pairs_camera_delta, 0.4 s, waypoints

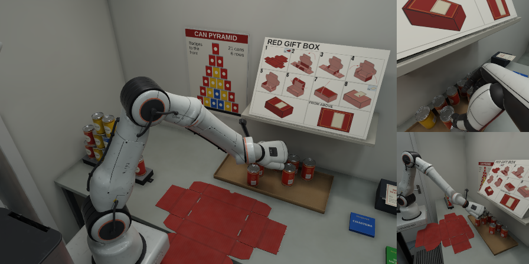R 282 90 1279, 0 22 97, 100 -7 2, 41, tips 21 23 176, 21 110 178, 9 62 105, -14 58 94, -30 55 85. Base. Camera 1011, -6 -81 -58

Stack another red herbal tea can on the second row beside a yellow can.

position x=+106 y=+38 z=+24 rotation rx=+1.9 ry=+8.7 rz=+5.3 grip=+1 thumb thumb_x=-1 thumb_y=+0 thumb_z=+0 index index_x=+0 index_y=+1 index_z=+0 middle middle_x=+0 middle_y=+0 middle_z=-1 ring ring_x=+0 ring_y=+0 ring_z=+0 little little_x=+0 little_y=+0 little_z=+0 | base forward=+0 left=+0 turn_left=+0.0
